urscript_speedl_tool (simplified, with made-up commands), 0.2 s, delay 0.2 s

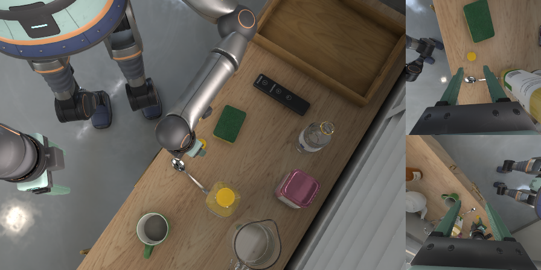R -261 690 85, 0 100 1, -19 -1 98, 59. L -25 951 182, 16 98 7, 79 -8 -61, 48. Camera 1039, 0 98 22, 100 0 0

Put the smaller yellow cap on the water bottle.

right: speedl(in_tool([0.000, 0.000, 0.000, 0.00, 0.00, 0.00]), a=5)
right: rq_move(67)
left: speedl(in_tool([0.000, -0.005, 0.037, 0.05, 0.20, 0.13]), a=5)
left: rq_move(103)
